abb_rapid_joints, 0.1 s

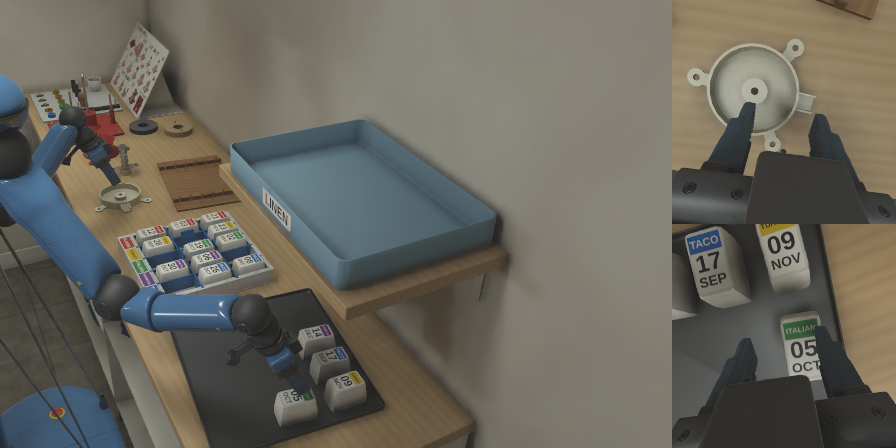R joints 51 33 75 17 -89 -39, 519 -653 99, 44 -6 -90, -16 -99 -1, 59. L joints 30 -7 135 12 -108 -25, 398 349 112, 39 0 -92, 0 -100 0, 55. Torso joints 712. Base. Camera 21 -1544 1141, 45 71 -54, 86 -51 6
T_ROB_R: MoveAbsJ [51.1,33.5,75.2,17.4,-88.9,-39.3], vmax, fine, tool0;
T_ROB_R: g_MoveTo 59.0;
T_ROB_L: MoveAbsJ [30.2,-6.8,134.8,12.0,-107.6,-24.5], vmax, fine, tool0;
T_ROB_L: g_MoveTo 54.9;
Set_torso [711.6];
Set_base [0.0,0.0,0.0];

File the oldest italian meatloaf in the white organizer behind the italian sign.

T_ROB_R: MoveAbsJ [52.1,35.7,71.3,17.4,-87.5,-40.7], vmax, fine, tool0;
T_ROB_L: MoveAbsJ [30.4,-6.8,134.8,12.0,-107.6,-24.6], vmax, fine, tool0;
